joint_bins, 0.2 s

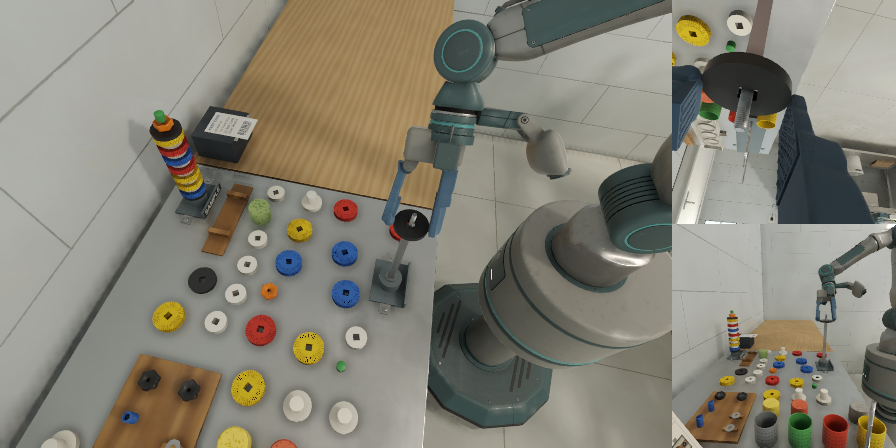R joints -14 3 120 40 65 -105, 370 238 244, -18 56 -81, -98 -19 9, 55. Torso joints 89. Camera 384 591 714, 21 -51 -83, -90 -44 4

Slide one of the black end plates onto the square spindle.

128 131 131 130 124 124 120 128
